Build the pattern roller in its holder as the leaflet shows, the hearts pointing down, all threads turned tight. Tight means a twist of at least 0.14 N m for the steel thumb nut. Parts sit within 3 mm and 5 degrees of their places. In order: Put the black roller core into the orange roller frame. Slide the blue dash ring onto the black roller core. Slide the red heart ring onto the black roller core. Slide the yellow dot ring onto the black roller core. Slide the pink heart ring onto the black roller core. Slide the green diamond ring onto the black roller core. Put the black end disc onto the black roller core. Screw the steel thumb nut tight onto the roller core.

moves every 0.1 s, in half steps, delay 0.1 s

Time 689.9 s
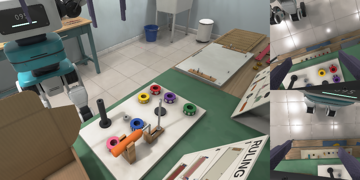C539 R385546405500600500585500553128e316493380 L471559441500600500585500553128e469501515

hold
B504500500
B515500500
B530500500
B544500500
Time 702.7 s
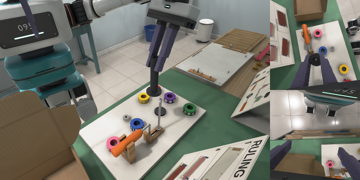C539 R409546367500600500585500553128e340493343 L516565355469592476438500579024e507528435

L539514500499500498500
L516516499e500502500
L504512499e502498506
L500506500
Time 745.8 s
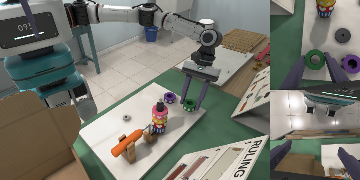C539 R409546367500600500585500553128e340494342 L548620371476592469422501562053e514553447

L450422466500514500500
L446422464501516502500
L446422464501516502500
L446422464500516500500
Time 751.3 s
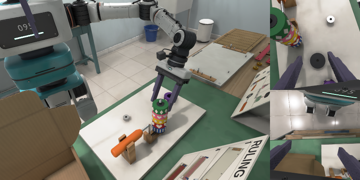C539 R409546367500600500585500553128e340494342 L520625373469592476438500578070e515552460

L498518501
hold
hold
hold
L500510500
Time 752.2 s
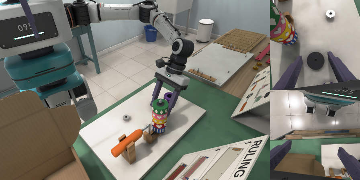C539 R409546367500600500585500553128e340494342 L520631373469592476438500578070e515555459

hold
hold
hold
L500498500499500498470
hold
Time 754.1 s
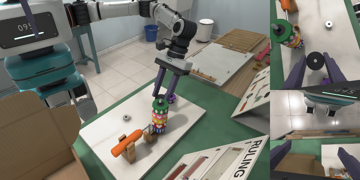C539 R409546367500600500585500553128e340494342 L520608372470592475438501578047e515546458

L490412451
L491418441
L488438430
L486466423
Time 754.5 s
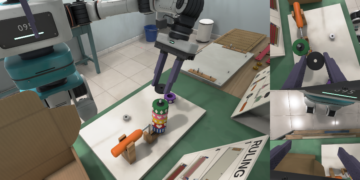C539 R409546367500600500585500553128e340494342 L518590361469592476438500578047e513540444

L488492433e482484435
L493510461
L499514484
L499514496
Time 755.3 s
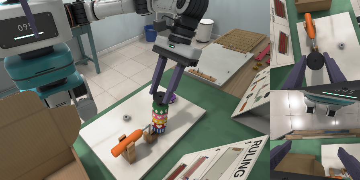C539 R409546367500600500585500553128e340493342 L515590349470592475438500578047e510539435

hold
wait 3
L498502501
L500504500
L500506500
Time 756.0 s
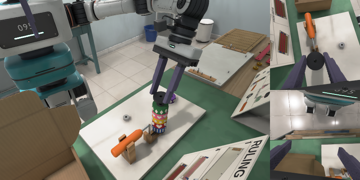C539 R409546367500600500585500553128e340493342 L515590349470592475438500578047e510539435

L500506500
L500506500
L500506500
hold
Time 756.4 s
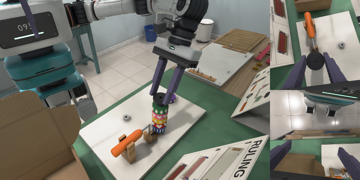C539 R409546367500600500585500553128e340493342 L515591349470592475438500578047e510540435

L500502500
hold
hold
L500512500
L500524500
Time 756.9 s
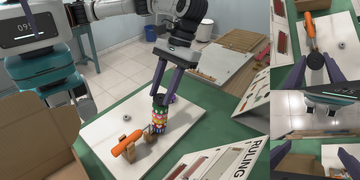C539 R409546367500600500585500553128e340493342 L515593349470592475438500578047e510540435

L500524500
L500514500500500500515
L500506500
hold
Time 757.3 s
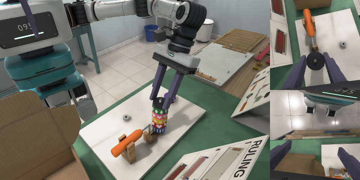C539 R409546367500600500585500553128e340493342 L515596349470592475438500578047e511542436

hold
hold
hold
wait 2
L514492510
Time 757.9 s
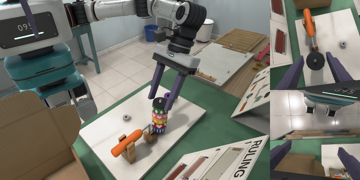C539 R409546367500600500585500553128e340493342 L515596349470592475438500578062e511542436

L531482525
L550470541
L558464552
L535470554504498495500
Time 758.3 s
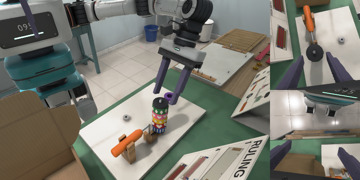C539 R409546367500600500585500553128e340493342 L523592355470592475438500578062e512540439

L497484548509496489500
L448504531515496483500e503480544
L413520514516494481486
L398528507518494483500
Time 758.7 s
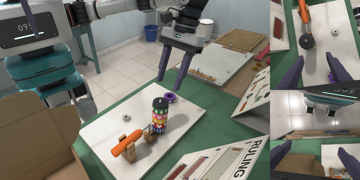C539 R409546367500600500585500553128e340494342 L519590364480596481435501576062e513537448

L399534509518494483500
L405546507516494484500
L413558504514494485500
L426574505512496489500
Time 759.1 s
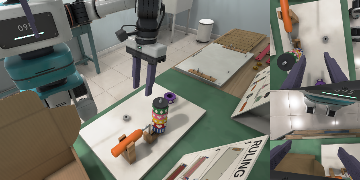C539 R409546367500600500585500553128e340494342 L498599365494600493432501573048e512536444

L442586504510498493500e494512463
L461592503507498495500
L474588501505498497500
L487570502
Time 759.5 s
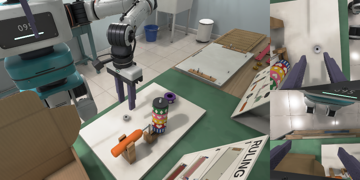C539 R409546367500600500585500553128e340494343 L486617366500600500430500572048e511541436

L496546501
L500520500
L500506500
hold
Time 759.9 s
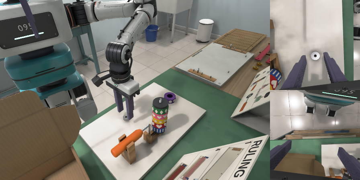C539 R409546367500600500585500553128e340494342 L485626366500600500430500571048e511543435

hold
L500514500
L501530502
L501534502
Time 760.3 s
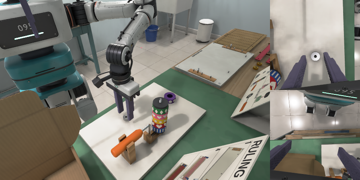C539 R409546367500600500585500553128e340494342 L485629366500600500430500571048e511545435

L501528502
L498516501
hold
L500500500
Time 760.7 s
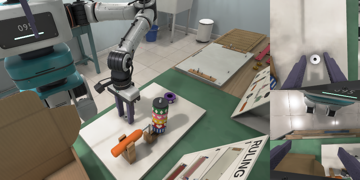C539 R409546367500600500585500553128e340494342 L485633367500600500430500571048e511547435

hold
L500500500500500500468
L500500500
hold
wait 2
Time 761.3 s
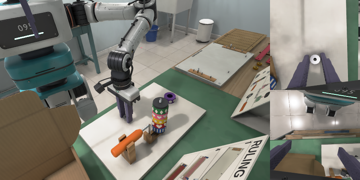C539 R409546367500600500585500553128e340494342 L485633367500600500430500571024e511547435

hold
L500496500
L502480499
L506460498
L518436495e499470506
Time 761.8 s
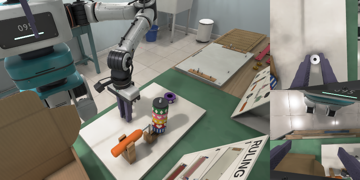C539 R409546367500600500585500553128e340494342 L486630367500600500430500571024e511545436

L534416486e497460507
L548410482
L554410480
L557410480
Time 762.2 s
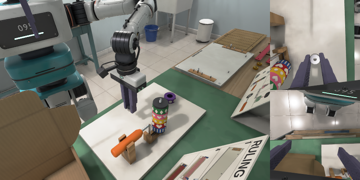C539 R409546367500600500585500553128e340494342 L494612363500600500430500571024e510538437

L557412480
L557414478
L563420476e483466475
L574442473
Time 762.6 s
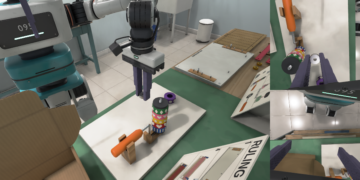C539 R409546367500600500585500553128e340494343 L506593359499600500430499572024e507531433

L576470472
L556498479
L531514488
L512516497
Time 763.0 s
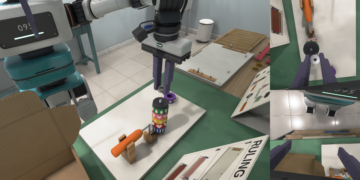C539 R409546367500600500585500553128e340494342 L520588354499600500430499571024e505531426

L503510498
L500506500499500498500
L500502500
hold
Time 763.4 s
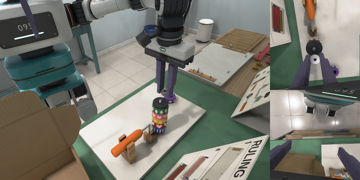C539 R409546367500600500585500553128e340494342 L520590353500600500430501572024e505532427

hold
L492500491
L484502484
L481502484
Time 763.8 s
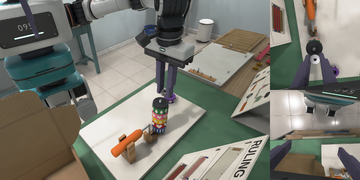C539 R409546367500600500585500553128e340494342 L519590352500600500430501572024e504532425

L485502486
L492504491
L498506497
L500506500
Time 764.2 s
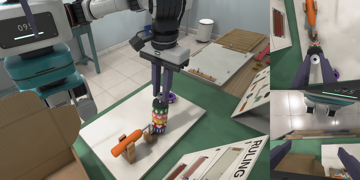C539 R409546367500600500585500553128e340494342 L517591350500600500430501572024e504532424

L500506500
L500506500
L500506500
L500504500
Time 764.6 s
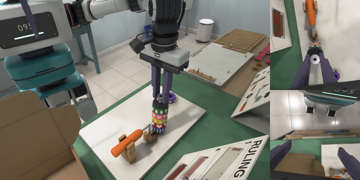C539 R409546367500600500585500553128e340494342 L517592350500600500430501572024e504533424

L500502500
hold
hold
L500502500
L500504500
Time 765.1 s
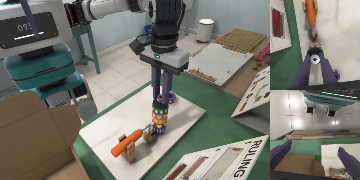C539 R409546367500600500585500553128e340494342 L517593350500600500430501572024e504533424

L500506500
L500504500500506500500
L500502500500544500500
L500502500500584500500e500500500
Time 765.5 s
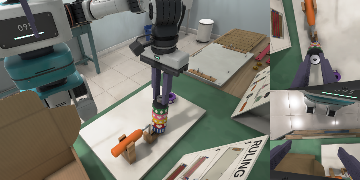C539 R409546367500600500585500553128e340494342 L517593350500600500441500580024e504534424

L500502500500600500500
L500502500502602499500
L500502500502604499500
L500502500502604499500e500502500
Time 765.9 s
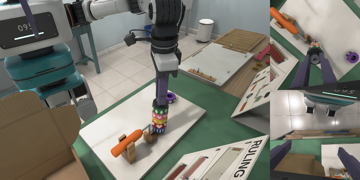C539 R409546367500600500585500553128e340494342 L517593350500600499513501599024e504535424

L500502500502604499500
L500502500502604499500
L500502500502604499500e499502498
L500502500502604499500
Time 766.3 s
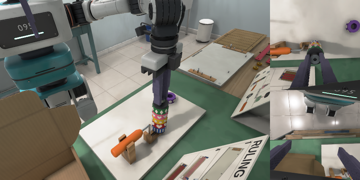C539 R409546367500600500585500553128e340494342 L517593350500600499579500561024e505535424

L500502500502604499500
L500502500502604499500
L500502500502604499500e499500498
L500502500502604499500
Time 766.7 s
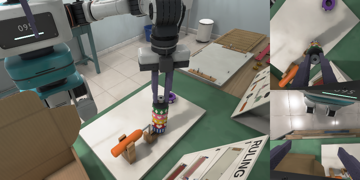C539 R409546367500600500585500553128e340494343 L517593350500600499599500487024e505536424

L500502500502604499500
L500502500502604499500e500502500
L500502500500604500500
L500502500500604500500
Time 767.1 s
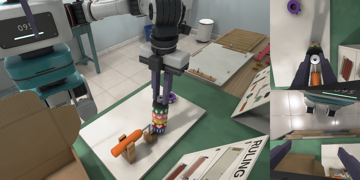C539 R409546367500600500585500553128e340493342 L517594350500600499561499421024e505537424

L500502500500604500500e501502497
L498502501502604499500
L498502501502604499500
L500502500502604499500e499500498
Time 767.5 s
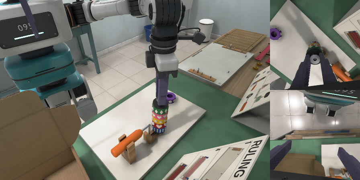C539 R409546367500600500585500553128e340494342 L517594350501600499487499401024e505538424

L500502500501604502500
L500502500502604499512
L500502500502604499500
L500502500500598500500e501498497
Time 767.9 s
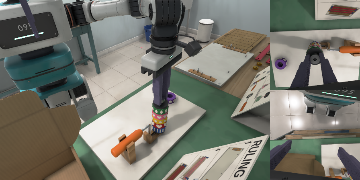C539 R409546367500600500585500553128e340494342 L517594350501600500421500439024e505539423

L500502500500564500500
L500498500500520500500
L500500500500462500500
L500500500500416500500
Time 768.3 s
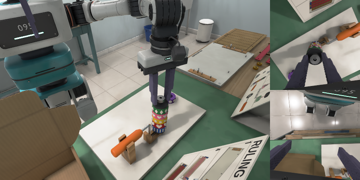C539 R409546367500600500585500553128e340494342 L517594350500600499412500453036e505538423

L500500500500396500500
L500500500500392500500e498494501
L500500500500392500500
L500500500498392501500
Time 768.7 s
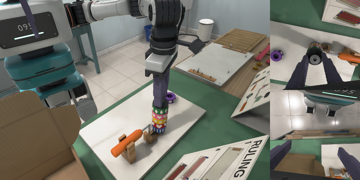C539 R409546367500600500585500553128e340494342 L517594350501600500472500404036e505538423

L500500500498390501500e501496497
L500500500500390500500
L500498500500392500500
L500500500500392500500e498494501
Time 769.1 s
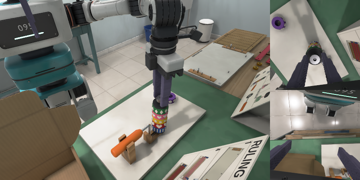C539 R409546367500600500585500553128e340494342 L517594350501600500552499414036e505537423

L500500500500392500500
L500500500498392501500
L500500500498392501500e501496497
L500500500500392500500
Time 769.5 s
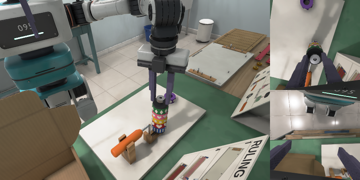C539 R409546367500600500585500553128e340494342 L517594350500600500598499479036e505536424

L500500500500392500500
L500502500498392501500e500494500
L501500502498392501500
L500498500499392503500
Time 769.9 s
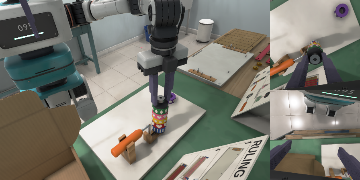C539 R409546367500600500585500553128e340494342 L517594350501600499582500557036e505535424

L500500500501392502500
L500502500500392500500e498492501
L500500500500392500500
L500498500498392501500
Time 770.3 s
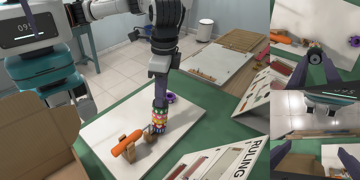C539 R409546367500600500585500553128e340494342 L517594350500600500515500599036e504534424

L497500499498392501500
L500500500500392500500e498492501
L500500500500392500500
L500500500500392500500
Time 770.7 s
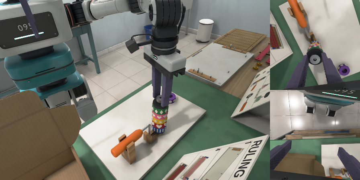C539 R409546367500600500585500553128e340493342 L517594350500600500438500578036e504533424

L500500500500392500500e497492499
L500500500498398501482
L499498498498434501500
L500500500500472500500
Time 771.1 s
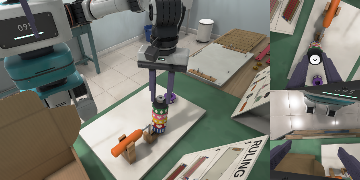C539 R409546367500600500585500553128e340493342 L517594350500600500402500521036e504533424

L500502500500492500500
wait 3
L500500500500500500492
hold
hold
L500500500500546500500
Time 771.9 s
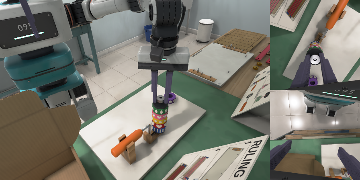C539 R409546367500600500585500553128e340493342 L517594350500600500402500517024e504533424

L500500500500590500500e500502500
L500500500500606500500
L500500500502608499500
L500500500502608499500
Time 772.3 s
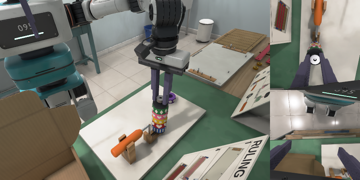C539 R409546367500600500585500553128e340494342 L517594350500600500431500573024e504534424

L500500500500608500500e500500500
L500500500500608500500
L500500500502608499500
L500500500502610499500
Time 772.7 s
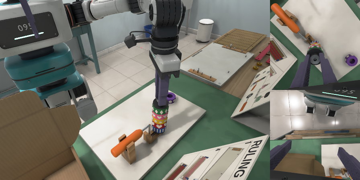C539 R409546367500600500585500553128e340494342 L517594350500600499506501600024e504535424

L498500501502610499500e500500500
L498500501502608499500
L500500500502608499500
L500500500502608499500
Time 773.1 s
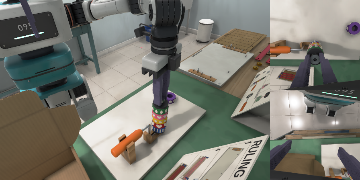C539 R409546367500600500585500553128e340493342 L517594350500600499577500564024e505536424

L500500500502608499500e499500498
L500500500500608500500
L500502500500608500500
L500502500502608499500e498502501
